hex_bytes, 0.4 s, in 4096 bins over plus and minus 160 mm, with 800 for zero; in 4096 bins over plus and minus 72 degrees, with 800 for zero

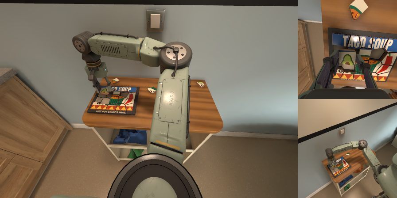R -251 429 461, 0 100 -1, 100 0 3, 47. Base. Camera 1341, 0 75 66, 100 0 0

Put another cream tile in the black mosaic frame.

7FF6D687A804808863A4F800800800
